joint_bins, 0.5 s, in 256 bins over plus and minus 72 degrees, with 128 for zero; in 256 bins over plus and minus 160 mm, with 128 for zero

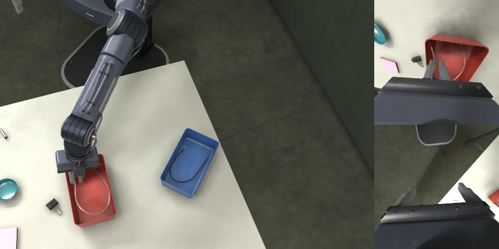R joints -43 28 -12 84 -11 79 35, 431 -25 283, 0 0 -100, 0 100 0, 110. L joints 23 67 19 31 -35 63 36, 715 423 63, 30 1 -96, -71 67 -21, 13. Torso joints 498. Camera 924 818 1221, -42 -16 -89, -52 85 9

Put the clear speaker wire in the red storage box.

128 128 128 128 128 128 128 255 120 107 125 135 128 154 135 152 128
